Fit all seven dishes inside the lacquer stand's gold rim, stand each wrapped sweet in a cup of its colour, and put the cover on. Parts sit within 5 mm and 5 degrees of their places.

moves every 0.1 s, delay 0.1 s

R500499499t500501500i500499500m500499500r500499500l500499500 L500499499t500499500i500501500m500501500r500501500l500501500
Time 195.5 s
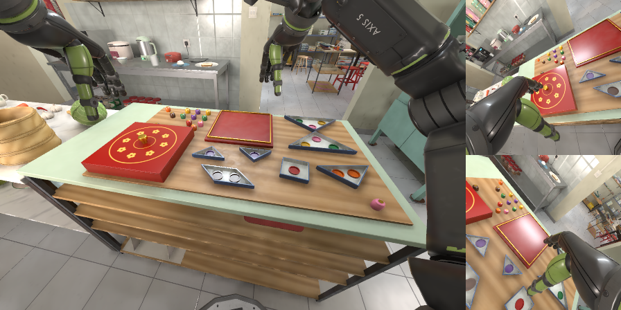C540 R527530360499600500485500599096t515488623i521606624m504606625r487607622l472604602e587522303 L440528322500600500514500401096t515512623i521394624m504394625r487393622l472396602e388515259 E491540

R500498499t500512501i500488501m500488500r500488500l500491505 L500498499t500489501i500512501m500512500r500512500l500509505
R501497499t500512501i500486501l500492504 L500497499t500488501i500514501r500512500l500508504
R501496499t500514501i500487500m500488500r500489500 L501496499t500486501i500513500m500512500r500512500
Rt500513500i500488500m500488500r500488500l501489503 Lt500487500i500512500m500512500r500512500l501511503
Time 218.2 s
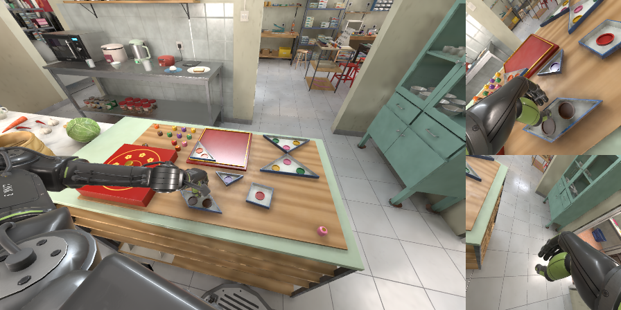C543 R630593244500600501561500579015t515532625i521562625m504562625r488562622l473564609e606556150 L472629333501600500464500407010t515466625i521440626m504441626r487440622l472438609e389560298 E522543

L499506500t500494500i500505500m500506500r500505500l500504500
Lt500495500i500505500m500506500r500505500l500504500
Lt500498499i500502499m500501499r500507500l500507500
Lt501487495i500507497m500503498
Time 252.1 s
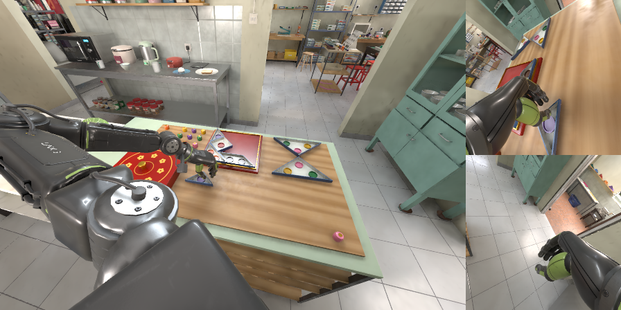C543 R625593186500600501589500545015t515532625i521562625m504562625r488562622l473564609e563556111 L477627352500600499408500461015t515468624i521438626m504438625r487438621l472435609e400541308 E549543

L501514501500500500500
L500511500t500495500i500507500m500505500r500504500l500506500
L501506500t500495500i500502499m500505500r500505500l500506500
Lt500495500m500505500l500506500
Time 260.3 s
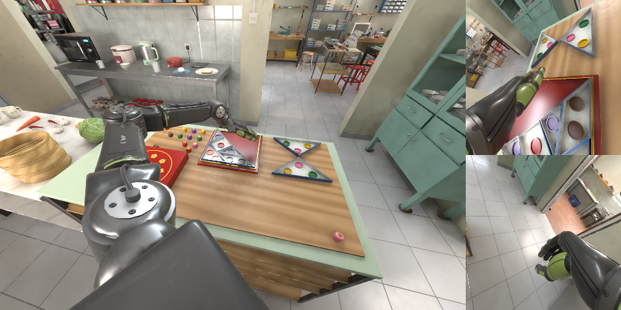C543 R625593186500600500589500545015t515532625i521562625m504562625r488562622l473564609e563556111 L510617392497600501410498457024t557398575i525364605m504353609r483360603l459379588e429556338 E549543

Lt486535512i493576518m501595483r506587498l511562511
Lt473543502i498565504m502575456r507583460l517577480
Lt472537494i501535497m502533458r504548451l514554461
Lt481523494i501513497r502512469l509518466
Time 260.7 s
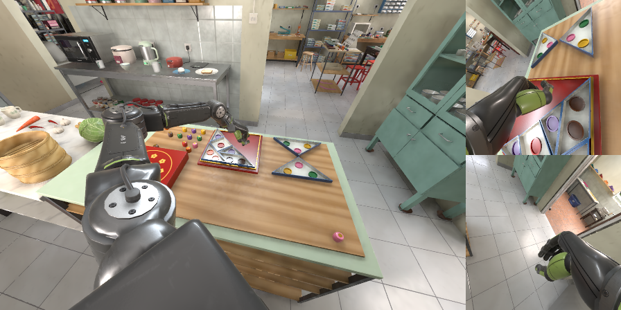C543 R625593186500600500589500545015t515532625i521562625m504562625r488562622l473564609e563556111 L510617392497600501410498457000t537438586i517444627m505454589r489456588l472455586e429556338 E549543

Lt491510498m500502493
Lt496502498i500504499m500500495r500500494l501500494
R500499500 Lt497502499m500500496r500500495l500500496
Re501505500 Lt498502499e500503500
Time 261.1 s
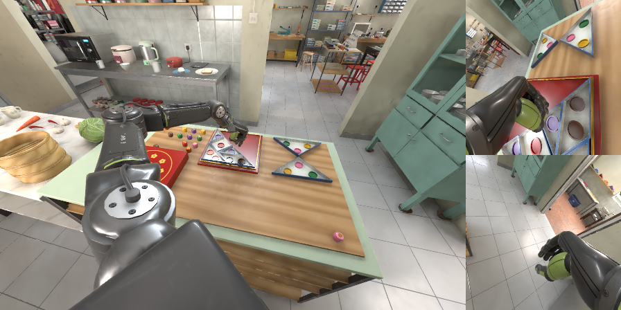C543 R625593186500600500589500545015t515532625i521562625m504562625r488562622l473564609e563556111 L510617392497600501410498457000t523454581i517450625m506456575r490460568l478461562e429556338 E549543

Re503510501 Lt499501499e499507500
Re504514501 L500498500e499510500
Re505516502 L500497500e499513499
R501498500e506518502 L500498499499500500500e498515500
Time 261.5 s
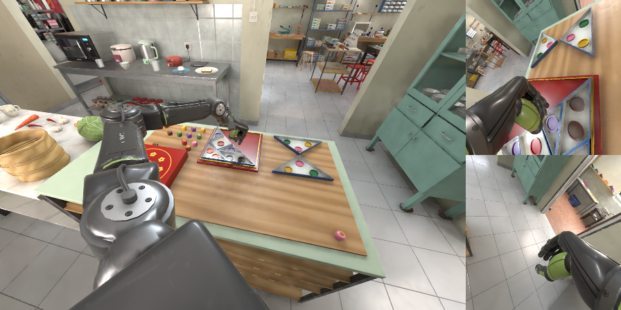C543 R625588186500600501589500545015t515532625i521562625m504562625r488562622l473564609e564557111 L510613393497600502410498457000t521456580i517452625m506456574r490460566l478461560e429555338 E549543

Re507518502 Le499516500
Re508519502 L501499501e499517500
Re508518503 Le500516500
R500500500e507516503 Le500514500
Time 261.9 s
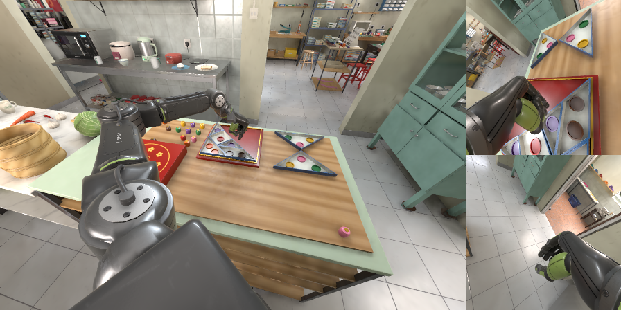C543 R625580186500600501589500545015t515532625i521562625m504562625r488562622l473564609e567557112 L510604392497600501410498457000t521456580i517452625m506456574r490460566l478461560e429554338 E549543

Re506512502 Le500511500
Re504509501 L501501499e500508500
Le500506500
R501500500
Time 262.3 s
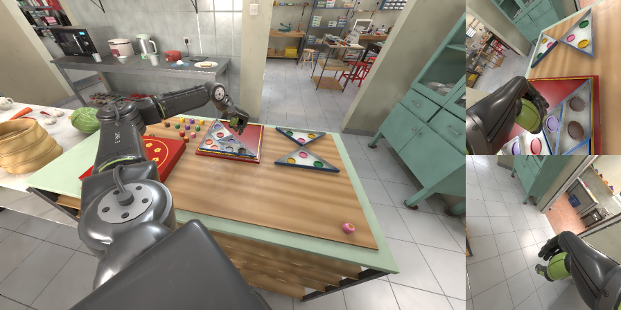C543 R625575186500600501589500545015t515532625i521562625m504562625r488562622l473564609e569557113 L510600392497600501410498457000t521456580i517452625m506456574r490460566l478461560e429554338 E549543

hold
hold
hold
L496500508500496500500
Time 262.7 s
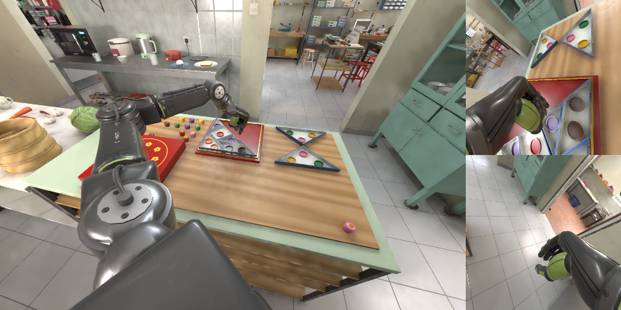C543 R625575186500600501589500545015t515532625i521562625m504562625r488562622l473564609e569556113 L510599392497600501410498457000t521456580i517452625m506456574r490460566l478461560e429553338 E549543

L491500517500491500500
L485500528500485499500
L480500537500480499500
L477499544500476499500
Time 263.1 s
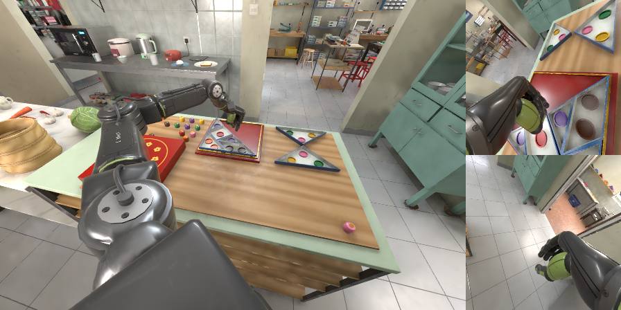C543 R625575186500600501589500545015t515532625i521562625m504562625r488562622l473564609e569556113 L504600404498600500421498439000t521456580i517452625m506456574r490460566l478461560e430554339 E549543

L476499546501475499500
L475499547501474500500
L475500547501474500500e521499511
L476499545501476500500e525497511
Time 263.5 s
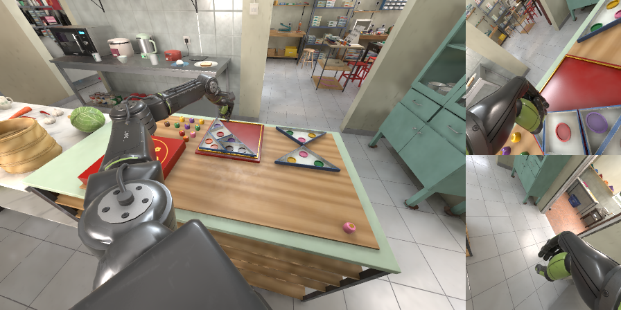C543 R625575186500600501589500545015t515532625i521562625m504562625r488562622l473564609e569556113 L494600424499600499449499414000t521456580i517452625m506456574r490460566l478461560e437554342 E549543

L478498542502478500500
L484499532502482500500
L490499521501488500500
L495498511501494500500
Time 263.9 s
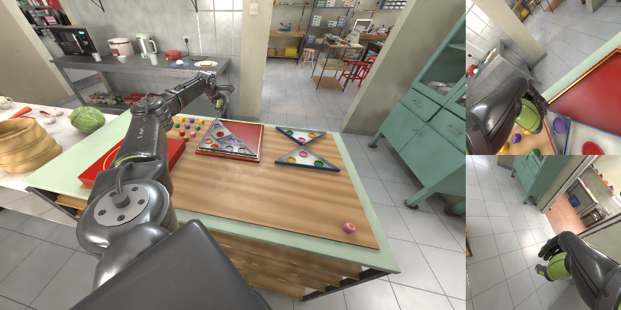C543 R625575186500600501589500545015t515532625i521562625m504562625r488562622l473564609e569556113 L486600438500600499473499404000t521456580i517452625m506456574r490460566l478461560e448554346 E549543

hold
hold
hold
hold
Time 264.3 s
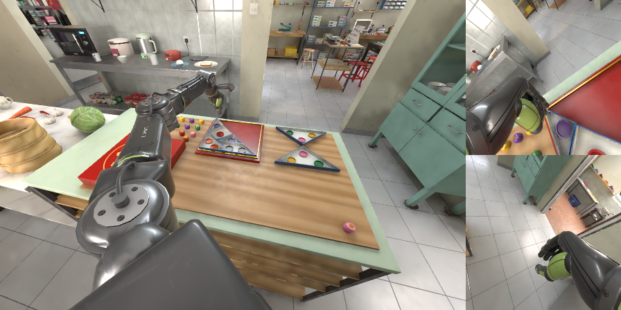C543 R625575186500600501589500545015t515532625i521562625m504562625r488562622l473564609e569556113 L486600439501600500475500403000t521456580i517452625m506456574r490460566l478461560e449554346 E549543

L501505500
L502510500
L503515500500500501500
L503518500
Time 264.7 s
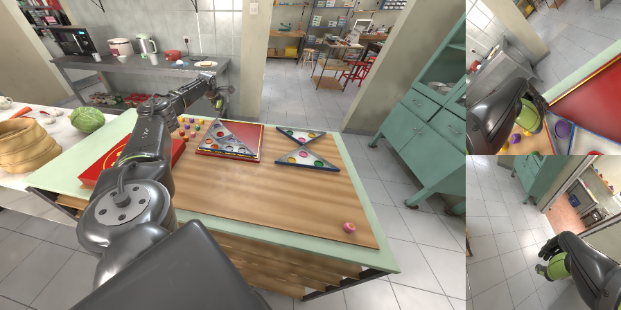C543 R625575186500600501589500545015t515532625i521562625m504562625r488562622l473564609e569556113 L487604439500600500475500403000t521456580i517452625m506456574r490460566l478461560e450555346 E549543

L503516499
L502512499
L499507498
L496502496
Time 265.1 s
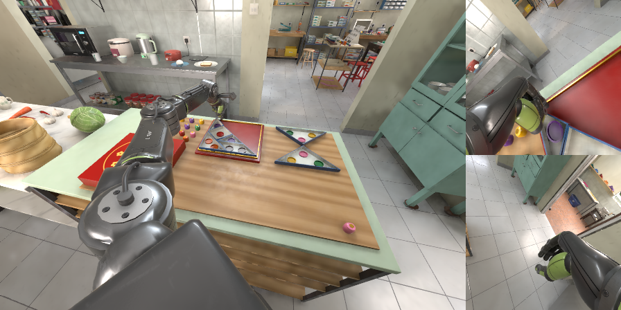C543 R625575186500600501589500545015t515532625i521562625m504562625r488562622l473564609e569556113 L487610439500600500475500403000t521456580i517452625m506456574r490460566l478461560e450557346 E549543

L495499495
L494499495
L495500497
L494499498
